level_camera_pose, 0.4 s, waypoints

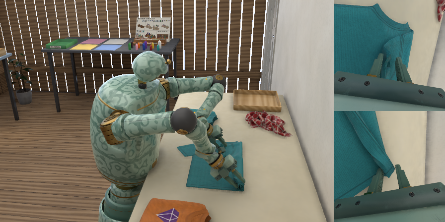R 285 886 1254, 69 71 -13, 70 -71 -11, 30. L 258 886 1578, 61 77 20, 79 -57 -23, 30. Base. Camera 919, -1 40 92, 100 3 0
R571721564569571487570429489030 L564721645561577520579443477030 B500500500

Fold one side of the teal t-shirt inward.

R568720564570571487570429489030 L562720644557580518582447477030
